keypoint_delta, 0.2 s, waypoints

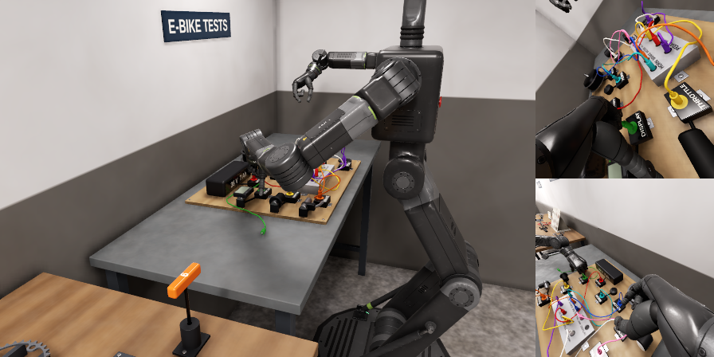R 148 307 1768, 8 82 -57, -99 0 -15, 12, tips 15 28 124, 15 66 125, 6 43 74, -10 40 66, -21 39 59. L -41 541 1372, -13 99 8, -23 5 -97, 58, tips 39 31 113, 21 -42 63, 6 -41 64, -10 -37 59, -21 -38 54. Base. Camera 1421, -1 35 94, 100 2 0

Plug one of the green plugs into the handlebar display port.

R500500500t500500500i500500500m500500500r500500499l501500500 L500503500501500505499500496t500500499i500500500m500500500r500500501l500500501 B500500500
